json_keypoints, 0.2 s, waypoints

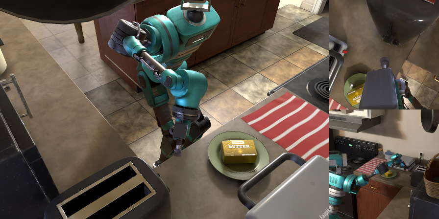R 561 -482 149, 36 -50 -79, -78 -62 3, 40. Camera 907 -781 754, -57 43 -70, 60 80 0
{"arm": {"points": [517.7, -422.3, 243.6, 584.5, -463.8, 148.1, 537.4, -500.9, 150.2]}}

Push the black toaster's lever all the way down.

{"arm": {"points": [504.9, -398.7, 271.9, 571.2, -440.0, 176.1, 524.1, -477.1, 178.2]}}
